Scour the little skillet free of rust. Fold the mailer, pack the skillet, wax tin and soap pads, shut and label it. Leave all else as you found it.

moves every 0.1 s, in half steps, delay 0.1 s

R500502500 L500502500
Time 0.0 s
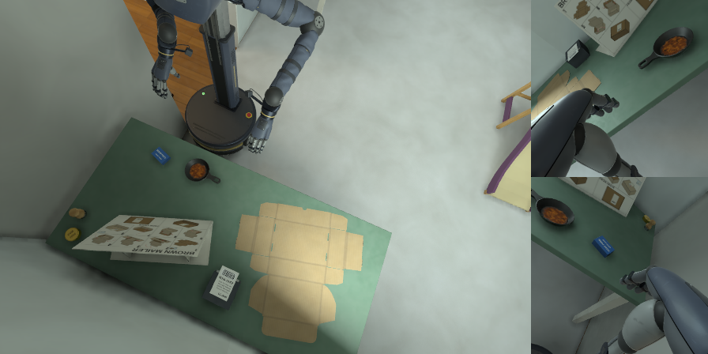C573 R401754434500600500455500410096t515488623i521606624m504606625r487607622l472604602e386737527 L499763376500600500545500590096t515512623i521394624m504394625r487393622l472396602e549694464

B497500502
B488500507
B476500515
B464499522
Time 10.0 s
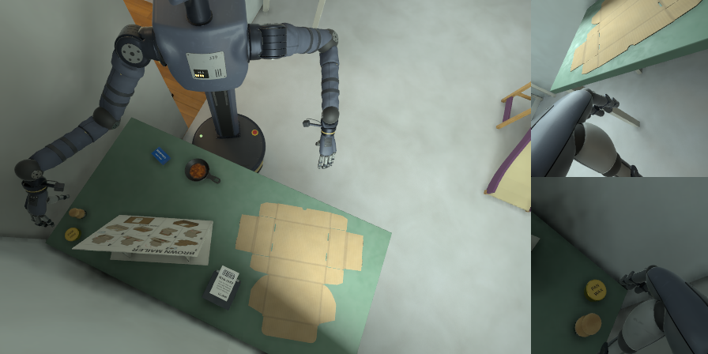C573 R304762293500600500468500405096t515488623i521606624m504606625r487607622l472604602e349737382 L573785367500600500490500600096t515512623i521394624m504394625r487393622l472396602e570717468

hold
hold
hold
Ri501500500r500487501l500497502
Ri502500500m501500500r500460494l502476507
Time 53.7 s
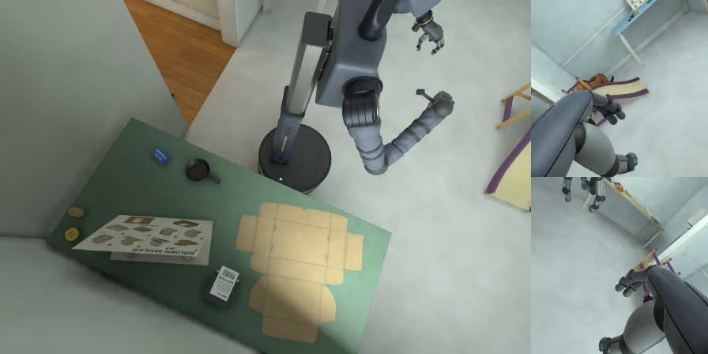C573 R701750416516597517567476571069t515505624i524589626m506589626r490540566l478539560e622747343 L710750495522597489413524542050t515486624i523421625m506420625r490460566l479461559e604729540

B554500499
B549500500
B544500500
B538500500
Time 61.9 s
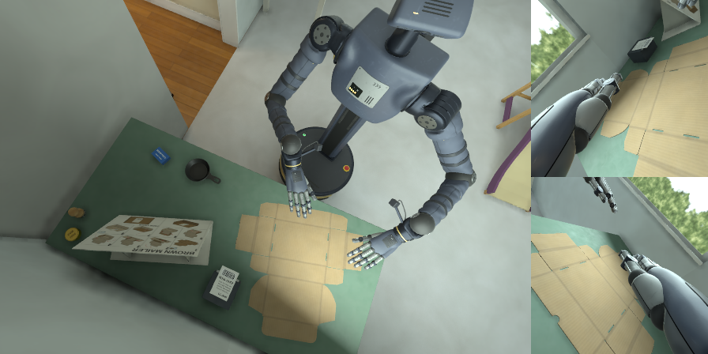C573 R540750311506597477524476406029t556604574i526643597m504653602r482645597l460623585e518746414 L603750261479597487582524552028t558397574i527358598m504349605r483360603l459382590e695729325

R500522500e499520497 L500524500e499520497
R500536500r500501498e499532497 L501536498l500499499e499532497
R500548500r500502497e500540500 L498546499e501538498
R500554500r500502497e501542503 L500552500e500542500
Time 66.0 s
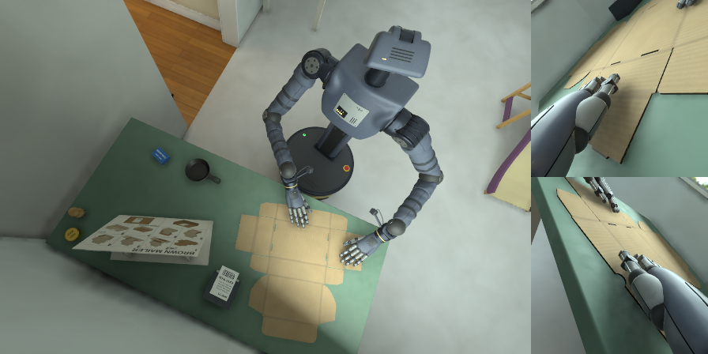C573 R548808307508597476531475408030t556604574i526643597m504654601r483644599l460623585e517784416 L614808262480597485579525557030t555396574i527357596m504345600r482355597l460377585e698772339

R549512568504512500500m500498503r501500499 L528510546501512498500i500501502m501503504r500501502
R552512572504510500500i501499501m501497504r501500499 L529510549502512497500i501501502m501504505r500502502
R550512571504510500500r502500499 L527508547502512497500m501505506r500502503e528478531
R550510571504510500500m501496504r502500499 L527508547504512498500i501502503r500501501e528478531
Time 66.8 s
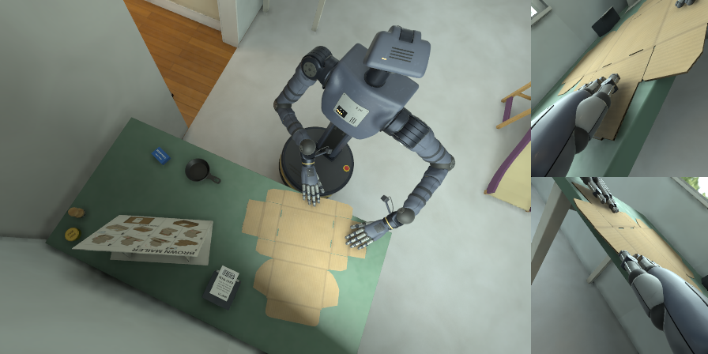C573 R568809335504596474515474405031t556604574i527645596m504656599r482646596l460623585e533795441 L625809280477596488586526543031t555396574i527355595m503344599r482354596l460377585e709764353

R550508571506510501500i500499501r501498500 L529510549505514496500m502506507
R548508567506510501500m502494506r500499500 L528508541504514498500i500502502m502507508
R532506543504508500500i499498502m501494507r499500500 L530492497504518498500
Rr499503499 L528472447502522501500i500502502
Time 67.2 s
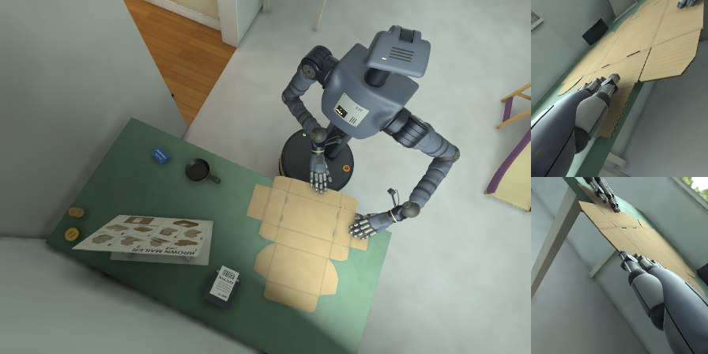C573 R578809350502597474508474404030t556604574i527644596m505655599r483644595l460623585e544796455 L630809289475596489589527536030t555396574i527356596m504345600r482355597l460377585e713760362

Rm501494507 L522462415501522503500m500505506r499500500
R498506499i500500499r500501501 L515462408500520504500i500500499m499498498r500499499
R499508502i500501499m500495506r500498504 L498478409500516504500i500499499m499496495
R499510502r500498503 L480498407500510504500m499496495r500499499
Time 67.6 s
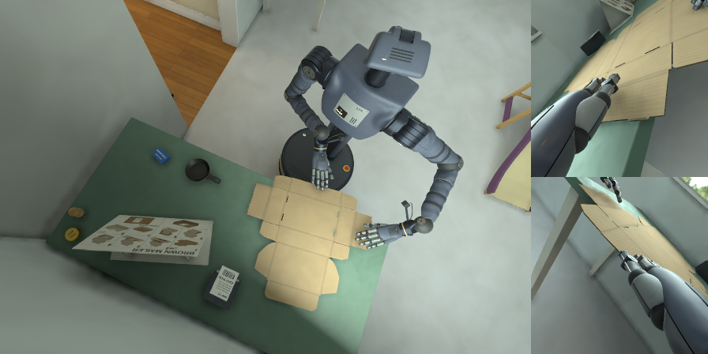C573 R580809352501597474506474404029t556604574i527643598m505653602r482647594l460623585e546796457 L635801274472596494593529521026t555396574i527358598m506351607r482356599l460377585e712758347

R499512502m500495505 L468510404500508504500m499497497
R499514502m500495505 L466512403498508503500
R500514500 L468512404498506503500
R499512502 L468512404498506503500
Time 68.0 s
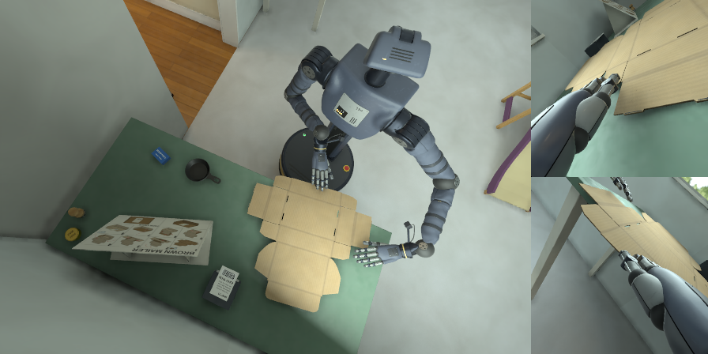C573 R580810352501597474507474404029t556604574i527644597m505653602r483645597l460623585e546796457 L630802254468595496594532514029t555396574i527357597m504346602r482355598l460377585e702759326

R499512502 L467512406498506503500
R499512502 L466512408498506503500
L460516424498506503500
L451520443499504502500
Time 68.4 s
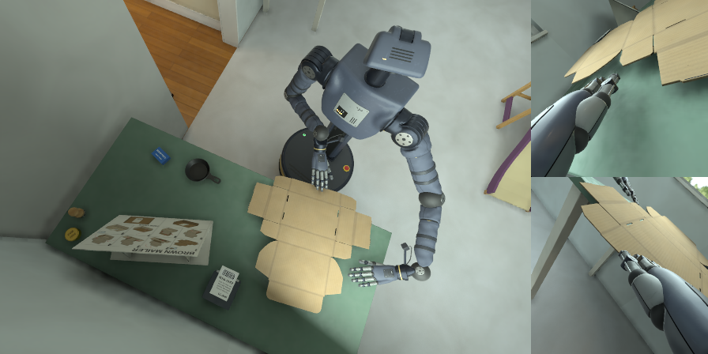C573 R580812352501597474507474404029t556604574i527644597m504653602r483645597l460623585e546796458 L623804234465594497593535509029t555396574i527357597m504347602r482355598l460377585e683761309

L440518479499502502500
L428514514
L423510532498500499500e502520515
L423504537
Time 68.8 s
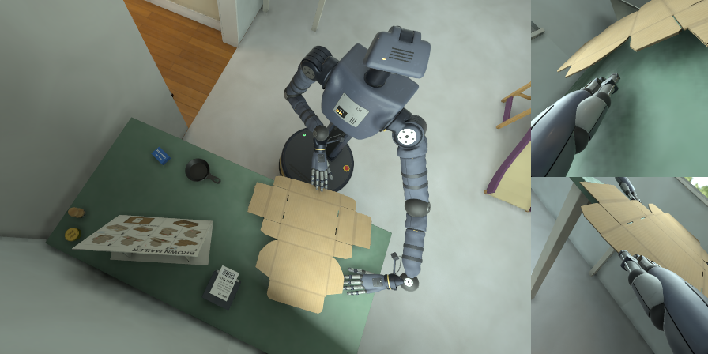C573 R580812352501597475507475404029t556604574i527644597m505653602r483645597l460623585e546796458 L610808228464593498593536506029t555396574i527357597m504347602r482355598l460377585e669763302

L424500535
L425502533
L449500522
Lm500499499
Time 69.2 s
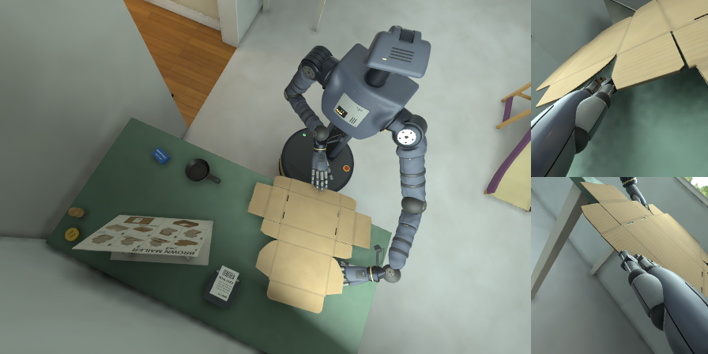C573 R580812352501597475507475404029t556604574i527644597m505653602r483645597l460623585e546796458 L593808236464593498593536506029t555396574i527357597m504347602r482355598l460377585e668766305

L499502502m500500499
R500504500503500499500 L503504499
L500502500
Rm500496504 L498502499
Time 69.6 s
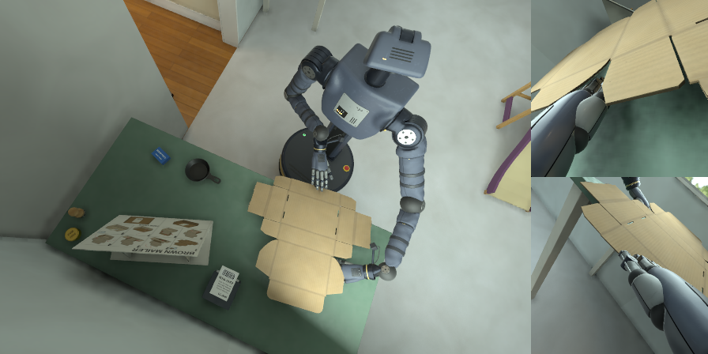C573 R580812352501597475507475403029t556604574i527644597m504653602r483645597l460623585e546796458 L591808237464593498593536506029t555396574i527357597m504347602r482355598l460377585e668767305

L503502483500494500500
Rm500497504 L509502463500486500500
L511502453500482500500m500500501
L509502451500482500500
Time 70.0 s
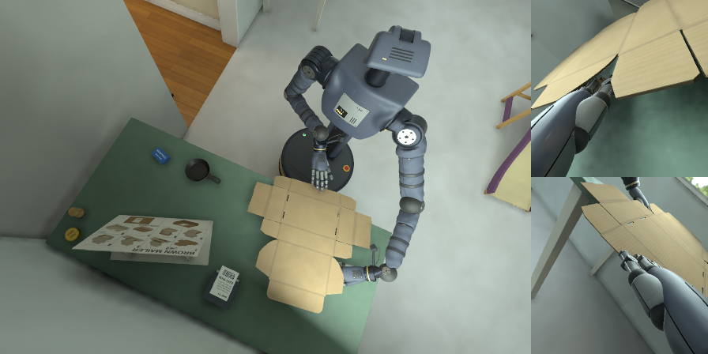C573 R580812352502597475507475403029t556604574i527644597m504653602r483645597l460623585e546796458 L592808233464593496593536511029t555396574i527357597m504347601r482355598l460377585e666767304

R498500499m500497503 L507502466500488500500
R498492499m500496504 L504502486
R487484494503496499500
R472478488500490500500m499498502 L500502500
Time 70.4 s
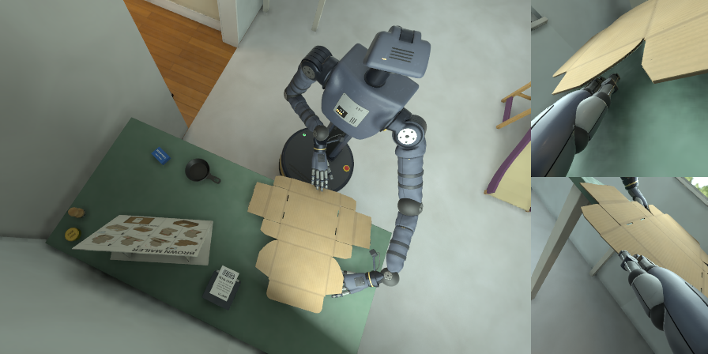C573 R580811352502597475507475403029t556604574i527644597m505652604r483645597l460623585e546796457 L593808226465593493591536519029t555396574i527357597m504346602r482355598l460377585e664766302

R463476484500488500500
R459476482500486500500m499502498
R472478469498490499500m500503497
R491482454m500503497
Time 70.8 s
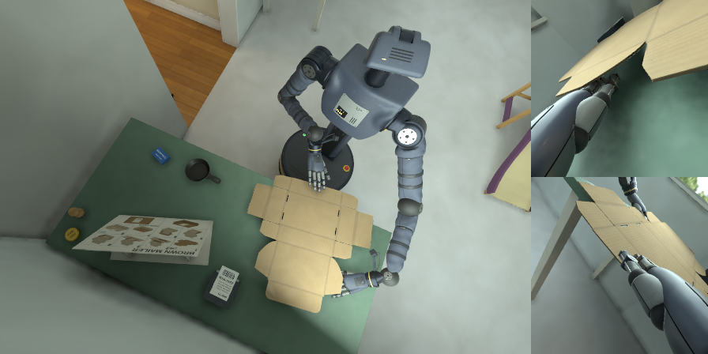C573 R573806349504597475515475404028t556604574i527644597m504650605r483645597l460623585e536795452 L593808226465593493591536519029t555396574i527357597m504347602r482355598l460377585e664766303

R516490432497506498500
R533496412496512500500
R542496406496516500500
R545496405494516501500
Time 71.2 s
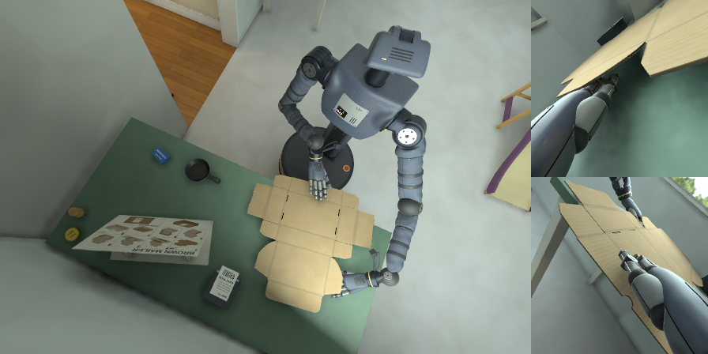C573 R575803334504596473513473405029t556604574i527644597m504653602r482645597l460623585e540797437 L593808226465593493591536519029t555396574i527357597m504347602r482355598l460377585e664766303

R544500410494516501500e551492414
R541502415496516500500e515482412
R526520443493510500500e486484444
R509540478490504501500e481496493
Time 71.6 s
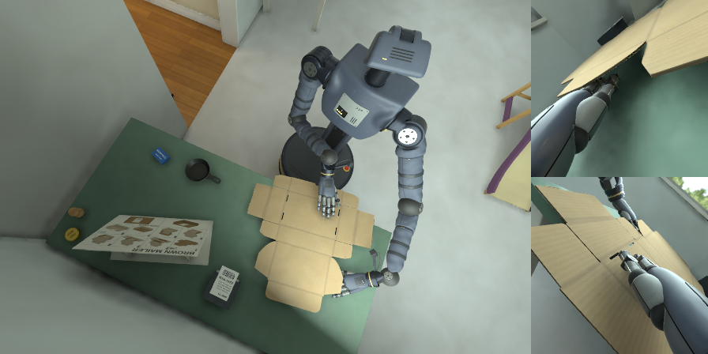C573 R584802315500596470501470404029t556604574i527644597m504653602r483645597l460623585e550796418 L593808226465593493591536519029t555396574i527357597m504347602r482355598l460377585e664765303

R501554498488502500500m500501498e490506524
R502556504491500499500
R510548506494504499500 L492502502500506500500
R520536510498512499500i500499501m501497503e529506518 L481502504500512500500
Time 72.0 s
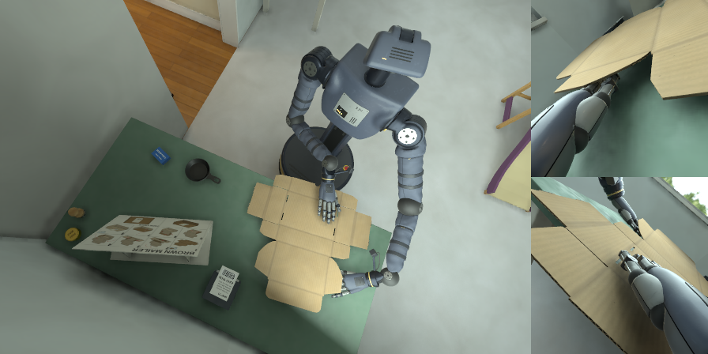C573 R586811311499593463499463407031t556604574i527645595m504656598r482647595l460623585e548796420 L593808226465593493591536519029t555396574i527357597m504347602r482355598l460377585e664765303

R529526514502518501500i501497504m501497503r501497504e533504504 L470500507500518500500
R535524515504522500500t500499501i501496505e533502492 L466500509500522500500
R526522511507516500500m502497504r501496505e522500490 L475502506500516500500
Rt501499502i501495506m502496505r501495506l501498502
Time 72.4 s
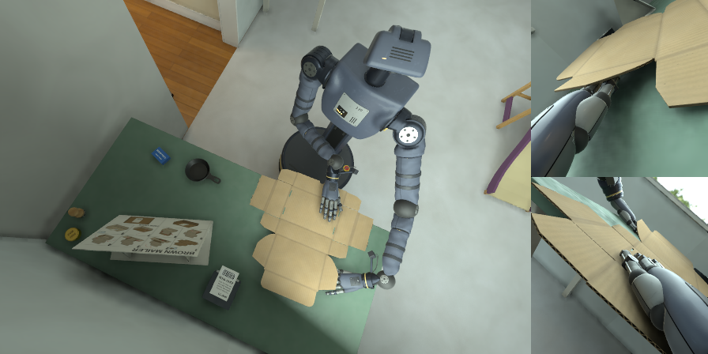C573 R591813313495591459487459410031t555605573i526647593m504657597r481648594l459624583e554797422 L588808228464593497593536507029t555396574i527357597m504347602r482355598l460377585e657764299

R506520506i501495506
Rt501499502i501494506m502496506r502494507l501497503
R504522505i502494506m502495506r502493508 L501500498
Rt502498502i502494506m502494507 L496484507
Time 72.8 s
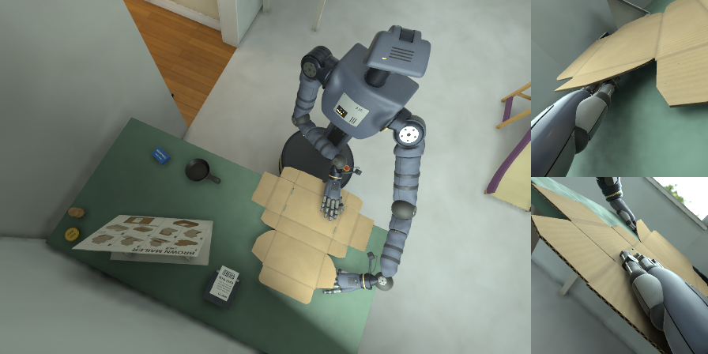C573 R592813313494591459485459410031t554605574i526646594m504656598r481647594l460624584e555797421 L586808228464593498593536505029t555396574i527357597m504347602r482355598l460377585e655763299

Rm502493508r502493508l501498503 L487464518499498497500
Rt503498501m502493508r502493508l501497503 L485454524500498496500
Rt502498501i502494506m502493509r502493508l501497503 L486454529500498496500
R502524504t502499501i502495506m502493509r503493508l501498502 L493454531
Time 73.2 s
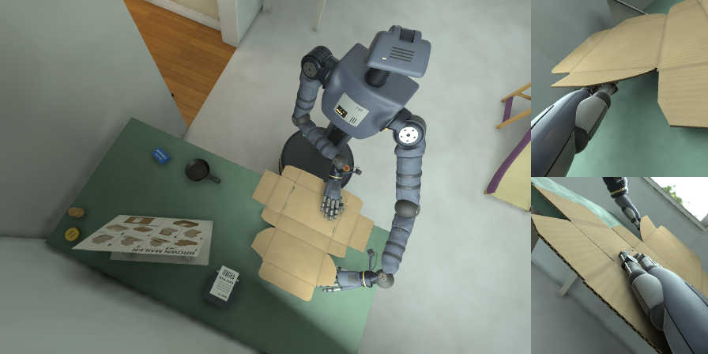C573 R592813313494591458484458411031t555604575i526644595m504655600r481646596l460623585e556797422 L585801231466594498594534506029t554396575i527357597m504347602r482355598l460377585e660764300

L500456533502500497500
Rm502492508r503493507l500499502 L506456536500500496500t502500499e548480502
Ri501495506m502489511 L510456541500500496500
Rt499500500m503490510r504494506 L517454553501502494500t503500499
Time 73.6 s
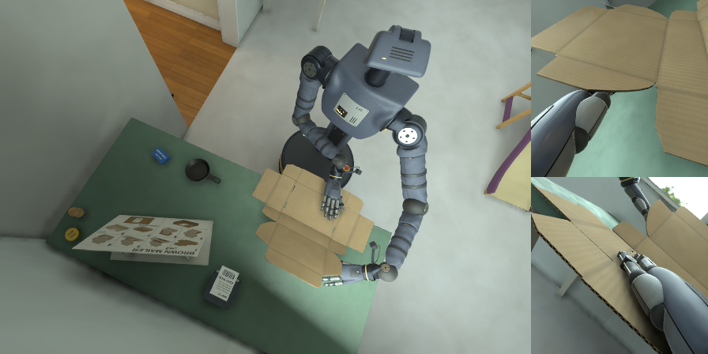C573 R592812313493590457484457411031t557603575i527644596m504654602r481645597l461622586e556797422 L584791239468595497595532506029t553396575i527357597m504347602r482355598l460377585e669761301

Rm503493507r504494507 L522456563501500494500t504500499
Rt499501499r504494506 L530464573501500491500
Rm503494506l500500501 L536472579500502488500t504501499
Rm503493507 L539482581501500487500
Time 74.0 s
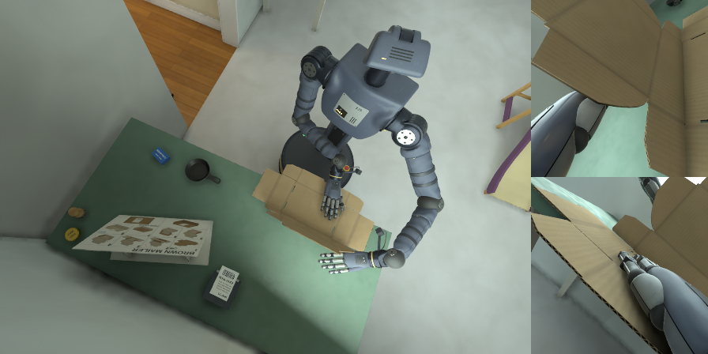C573 R592812313493590457484457411030t556603575i527643597m504654602r482645598l460622586e556797422 L589782252473596498596527507029t555396574i527357597m504347602r482355598l460377585e682756305

Ri501495505 L541494582502500485500
Rr504494507l500499500 L541508582502502485500t503501500
Rl500498502 L538520578502502482500
Rl500499501 L535528569503500483500
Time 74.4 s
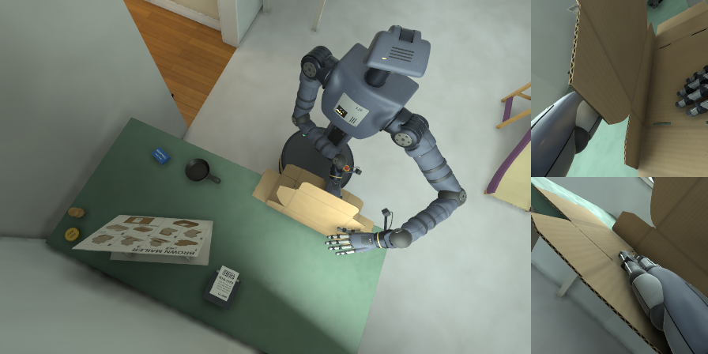C573 R592812313493590457485457411030t556604574i527644597m504654601r482645597l460622586e556797422 L598779271484599498598516507029t556396574i527357597m504347602r482355598l460377585e698744310

Rl499500500 L530532558504502486500t503502500
Rr504493507 L523530543510504487500t502501501
L515522526521506489500
Rm503492508r505493507 L510516511529508492500
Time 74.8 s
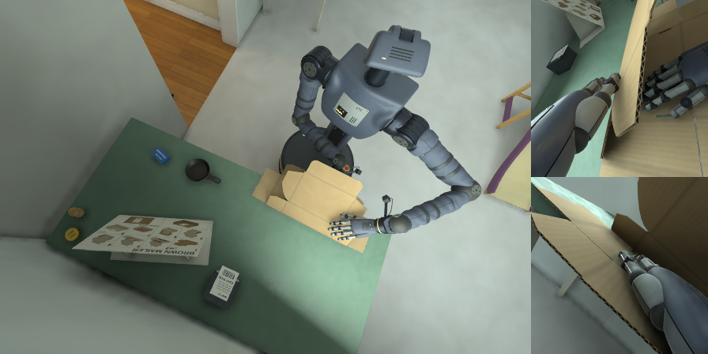C573 R592812313493590458485457411030t556604574i527644596m504654601r482645597l460623586e556797422 L605785284495600503600505506029t557396574i527357597m504347602r482355598l460377585e704736313

L506510501533510497500t501501501
L503508499534512498500
Rl501500500 L500508500535512496500t500500501
L500510500535510496500
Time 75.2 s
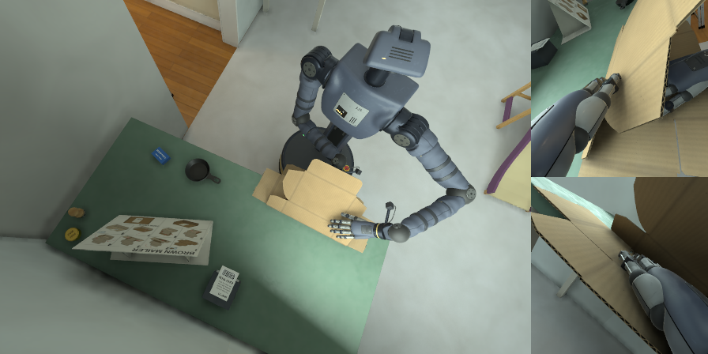C573 R592812313493590458485457411030t556604574i527644597m505654601r483645597l460623585e556797422 L606786287499597526600501500030t557397574i527357597m504347602r482355598l460377585e699741310

Rl501500499 L498510499535510496500
Ri500495506m502492509 L500510500535510496500t499500500
L499510502534510498500t497499500
Ri499494506r504493507l499500500 L501514503527510498500t496498500m500499499
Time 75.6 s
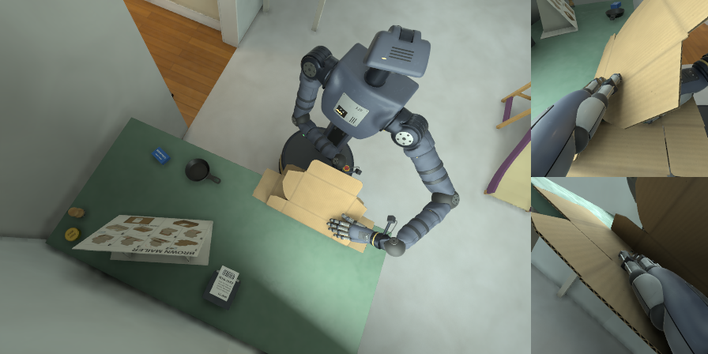C573 R592812313493590458484457411030t556604574i528644597m505654601r483645597l461622585e556797422 L606787288504586551600500492031t557397575i526356596m504346602r482355598l460377585e690750307

Ri499495505l499500501 L501518503519510500500t496498500m501499499
Rm502492508r503494507 L501526503500508504500t500500499
Ri500495505 L501536503480504509500t501500500i501502502
Rm502492508 L502534504477502507500t503501500m501502502
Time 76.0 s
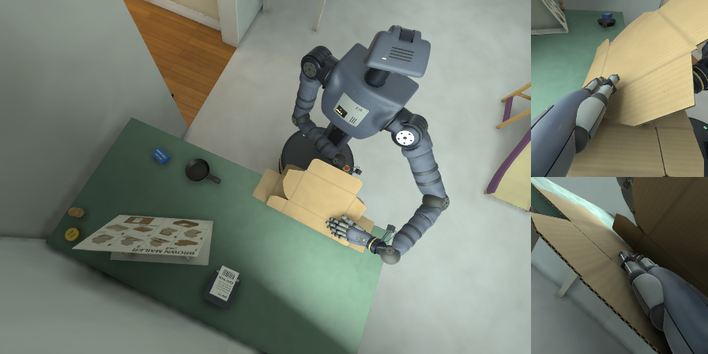C573 R592812313493590457485457411030t556604574i527643597m504654602r483645597l460623585e556797422 L606789289505579561599504487031t554396574i527355595m504343598r482354597l460377585e685755306

Rm502491509r503494506 L504526505486502500500t500500501i500504504
Ri500495506r503493507 L502510501504502493500i499503504
L501492498521504485500t501500500i499505507m499505505r500502502
L499480497524502480500i498505507m499506506
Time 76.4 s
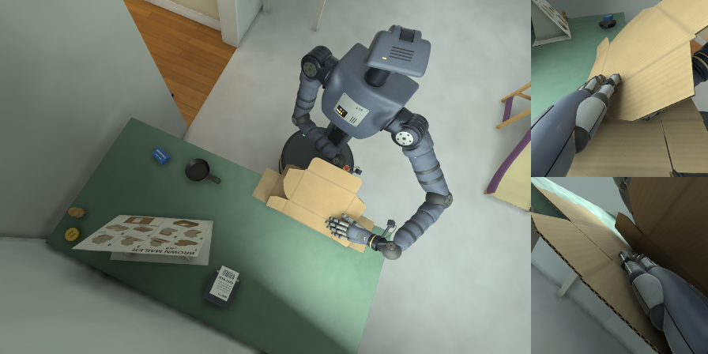C573 R592812313493590457485457411030t556604574i527644596m504654601r483645597l460623585e556797422 L606792289500584554599508487033t556396575i528354593m505343597r483354596l460377585e688755308

L499478494519500481500i499505506r500502502
Rr503494506 L501482491501496491500
L499488487478492501500t498499500
Ri499495505 L497492486467490503500m500503504r500499499
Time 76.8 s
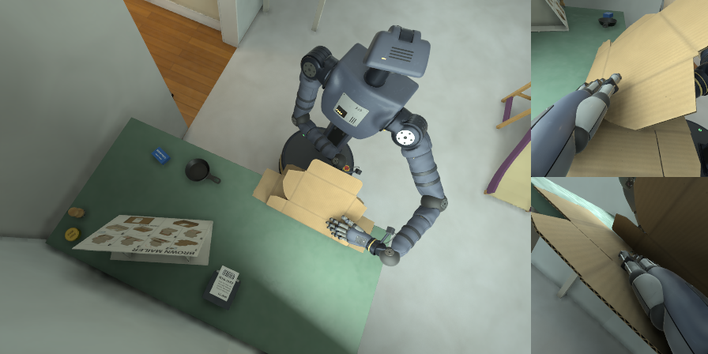C573 R592812313493590457485457411030t556604574i527644597m504654602r483645597l460623585e556797422 L606786288507577564599500489029t557397574i526358599m504347601r482356598l460377585e684755305

Rm502491509 L495492485465490504500i500501501m500499501
L495492485465490507500t501500500i499501500m500498499e538460507
L494492487465490507500i499500500
L494494487465490507500t499500500i500498498
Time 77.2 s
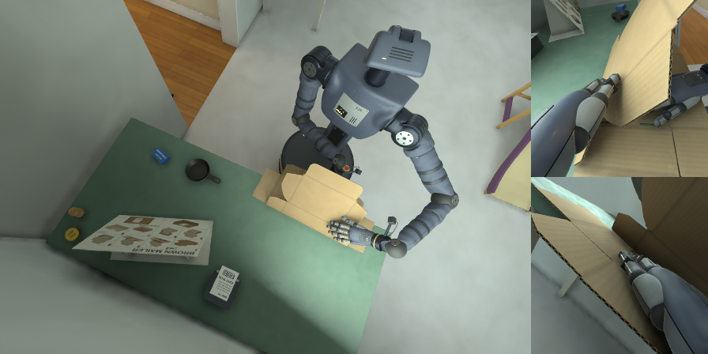C573 R592812313493590457485457411030t556604574i527643597m504654602r483645597l460623585e556797422 L605784284500590543600502496028t556396574i527359600m504347603r482355597l460377585e692748307

L493494484465490507500i501498498m500501500
L493494484465490507500t500500501m500501500
L492494486467490508500i500499499m500497495
L489492476470492510500
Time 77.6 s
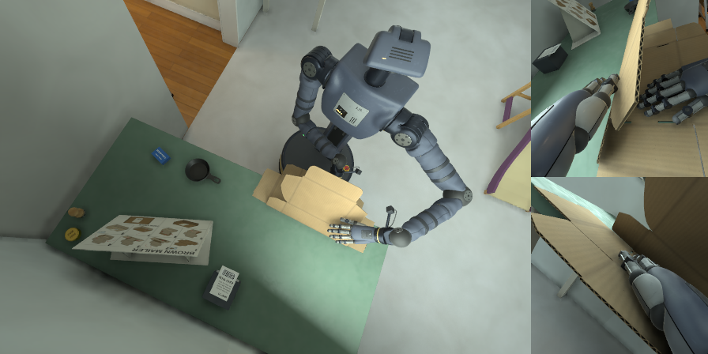C573 R592812313493590457485457411030t556604574i526643597m504654602r482645597l460623585e556797422 L603782281493598517600506503026t555396574i527357598m504352608r482355597l460377585e699740309

Ri500495506 L483490463476494511500t501501500
Rm503490510 L476490445485496512500
L467490428494498513500
Ri500495505 L468496423499500513500t500499500
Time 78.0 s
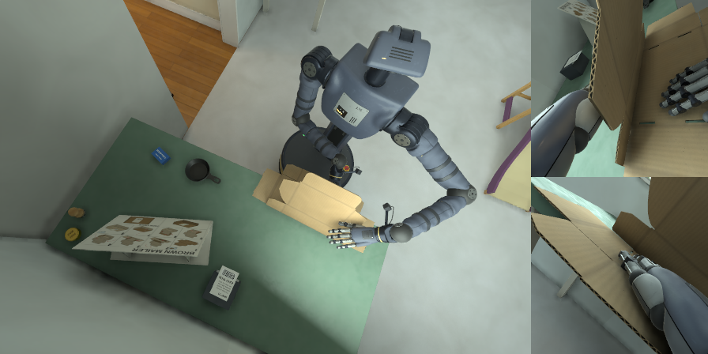C573 R592812313493590458485457411030t556604574i527644597m504654602r482645597l460623585e556797422 L599780273485599499599515506028t556396574i527356597m504350606r482355597l460377585e699739310

Ri500494505r503494507 L472506428500500512500t500499500m500501500
L497512441502498508500m500497496
L526514450507498504500m500496495
Ri500494507 L560516460512496503500t499500500
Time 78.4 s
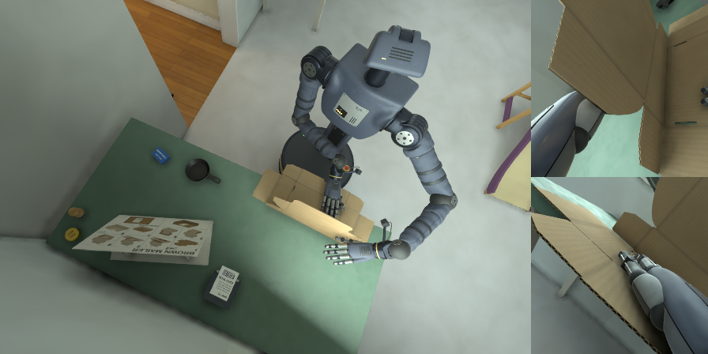C573 R592812313493590457485457411029t556604574i527643597m504654602r483645598l460623585e556797422 L594779258477597500597523507027t556396574i527356597m504352608r482355597l460377585e689750306

Rr502495506 L586518469516494501500
L586518483517488499500
Ri500495506r502494506 L573518496517480496500
Rr503491508 L556520509517474496500m500501500
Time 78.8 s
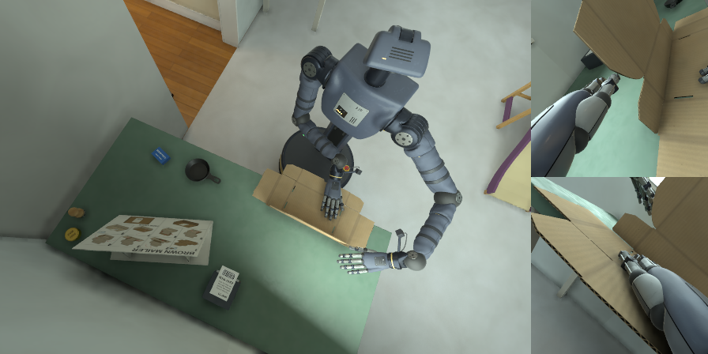C573 R592812313493590457485457411029t556604574i527643597m504654602r482645598l460623585e556797422 L610782252475597509596523514028t555396574i527356597m504350606r482355597l460377585e694747309

Rr503492508 L543518518514470497500m500497496
Ri500495505r502494505 L539518524514468497500
Rm503490510r502495505 L539518524514466497500
L537520523514466497500e534500547
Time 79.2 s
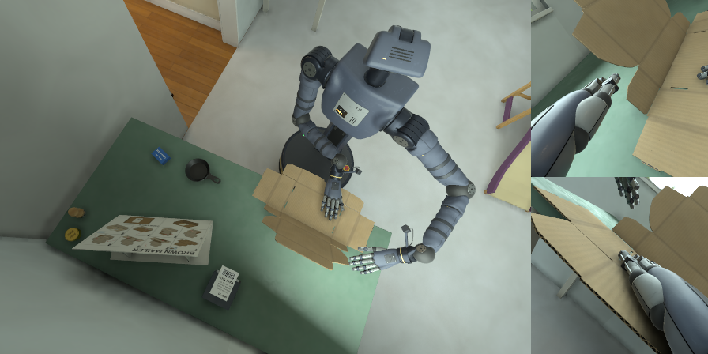C573 R592812313493590457485457411029t556604574i527643597m504653602r483645598l460623585e556797422 L620785256475596514591518537027t555396574i527356597m504351607r482355597l460377585e705742317

Rr502494506 L538520522514468497500
R502526504 L528514515509478496500
Rr502494507
Rr502493507
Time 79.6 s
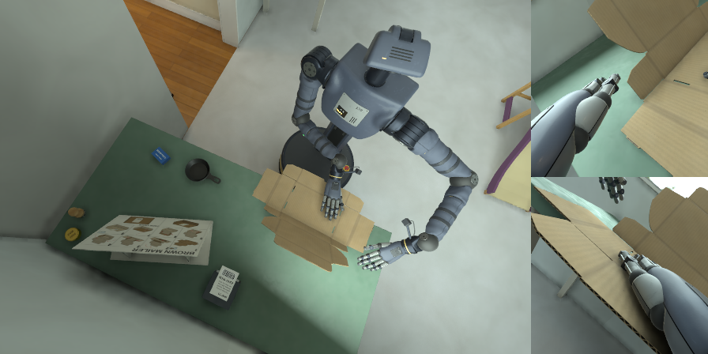C573 R592812313493590457485457411029t556604574i527643597m504653602r483645597l460623585e556797422 L628788261473595516580513558028t555396574i527356597m504350606r482355597l460377585e711744327

Rr502494507
hold
hold
Rr502494506 L499506497
L499508494
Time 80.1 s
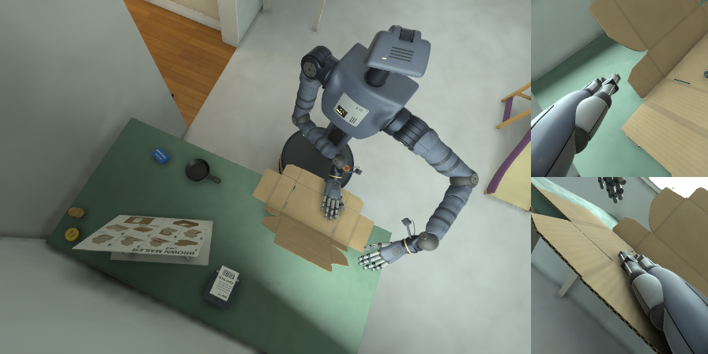C573 R592812313493590457485457411029t556604574i527643597m504653602r483645598l460623585e556797422 L628788261474595516580512559028t555396574i527356597m504350606r482355597l460377585e711743327

hold
Rm503490511 L499504497
hold
hold
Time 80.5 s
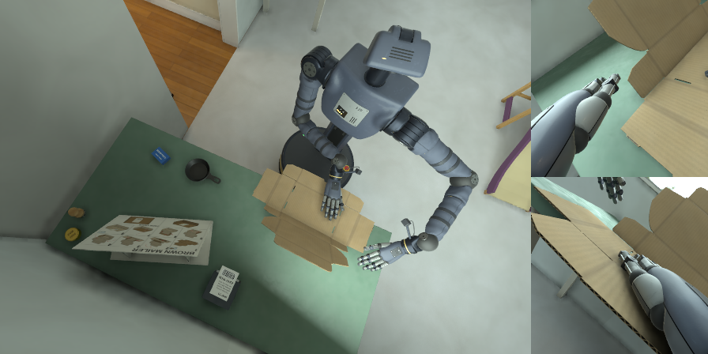C573 R592812313493590457485457411029t556604574i527643597m504654602r483645597l460623585e556797422 L628788260474595517580512559028t555396574i527356597m504350606r482355597l460377585e710743326

Rm503488511
Rm503488512
R500526504m503488511 L497504498 B500500501
Rm503490509 B500500503
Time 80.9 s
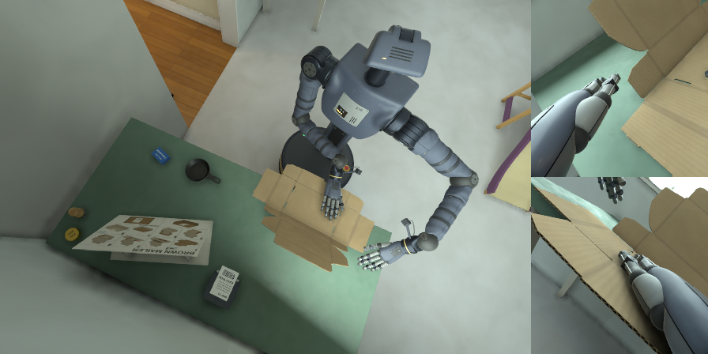C573 R592812313493590457485457411029t556604574i527643597m504653602r483645598l460623585e556797422 L628788260474595517580512559028t555396574i527356597m504350606r482355597l460377585e710743326

R498526503513500499500m503490510 L496504495m500501500 B499500504
R498526503i501495505r502495506 L495504497500502500500m500497496 B499500505
R498526503 L492504497m500496495 B499500506
R498526503 L490504496 B500500508
